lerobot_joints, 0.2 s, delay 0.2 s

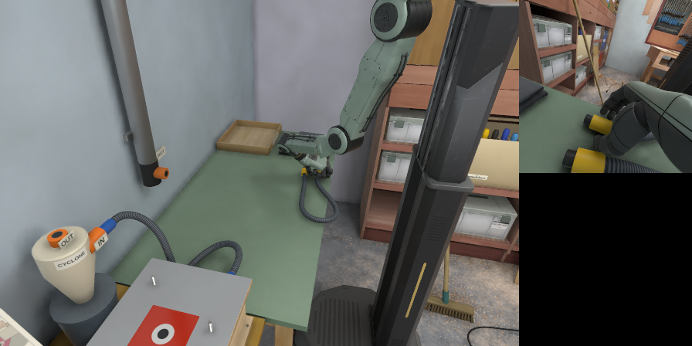R joints 43 12 60 -40 -95 152, 254 -394 22, -9 -37 -93, -100 7 7, 46, tips 19 24 148, 31 89 150, 8 89 150, -13 48 79. Torso joints 831. Base. Camera 236 980 838, 19 -84 -52, -98 -21 -1
{"j1.pos": 43.2, "j2.pos": 12.3, "j3.pos": 60.2, "j4.pos": -40.5, "j5.pos": -95.4, "j6.pos": 151.8, "grip.pos": 40, "thumb_x.pos": 19.3, "thumb_y.pos": 23.9, "thumb_z.pos": 148.4, "index_x.pos": 30.9, "index_y.pos": 88.8, "index_z.pos": 150.1, "middle_x.pos": 8.0, "middle_y.pos": 88.9, "middle_z.pos": 150.1, "ring_x.pos": -13.3, "ring_y.pos": 48.2, "ring_z.pos": 79.4, "t1.pos": 831.1, "forward.pos": 0.0, "left.pos": 0.0, "turn_left.pos": 0.0}

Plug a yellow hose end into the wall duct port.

{"j1.pos": 43.3, "j2.pos": 12.0, "j3.pos": 60.7, "j4.pos": -40.5, "j5.pos": -95.4, "j6.pos": 151.6, "grip.pos": 35, "thumb_x.pos": 19.3, "thumb_y.pos": 27.9, "thumb_z.pos": 149.4, "index_x.pos": 31.0, "index_y.pos": 83.8, "index_z.pos": 150.1, "middle_x.pos": 8.0, "middle_y.pos": 83.9, "middle_z.pos": 150.2, "ring_x.pos": -13.4, "ring_y.pos": 48.2, "ring_z.pos": 79.5, "t1.pos": 831.1, "forward.pos": -0.1, "left.pos": 0.0, "turn_left.pos": 0.0}
